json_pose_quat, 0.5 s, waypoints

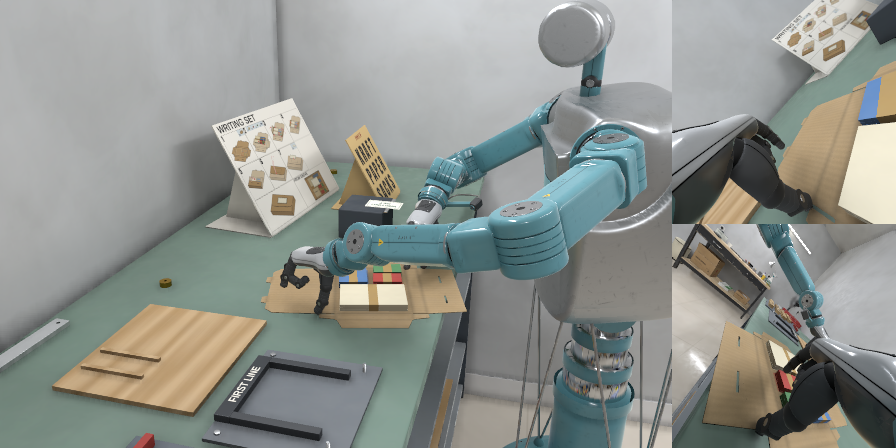R 409 94 30, 13 31 -94, 34 88 34, 50, tips 15 3 125, 15 91 125, 6 44 75. L 611 279 30, 31 -15 -94, -84 42 -34, 49, tips 16 -3 125, 15 -91 125, 6 -44 74. Base. Camera 336 1349 583, 18 -92 -35, -98 -19 -1
{"right": {"position": [0.409, 0.094, 0.030], "rotation": [0.034, 0.183, 0.968, 0.168], "gripper": 0.050, "thumb": [0.015, 0.003, 0.125], "index": [0.015, 0.091, 0.125], "middle": [0.006, 0.044, 0.075]}, "left": {"position": [0.611, 0.279, 0.030], "rotation": [0.092, -0.519, 0.837, -0.148], "gripper": 0.049, "thumb": [0.016, -0.003, 0.125], "index": [0.015, -0.091, 0.125], "middle": [0.006, -0.044, 0.074]}, "base": [0.000, 0.000, 0.000]}

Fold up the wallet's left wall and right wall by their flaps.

{"right": {"position": [0.407, 0.093, 0.042], "rotation": [0.033, 0.179, 0.970, 0.164], "gripper": 0.049, "thumb": [0.016, 0.003, 0.125]}, "left": {"position": [0.593, 0.293, 0.042], "rotation": [0.079, -0.472, 0.866, -0.143], "gripper": 0.051, "thumb": [0.015, -0.001, 0.124], "index": [0.016, -0.091, 0.125], "middle": [0.006, -0.044, 0.075]}}
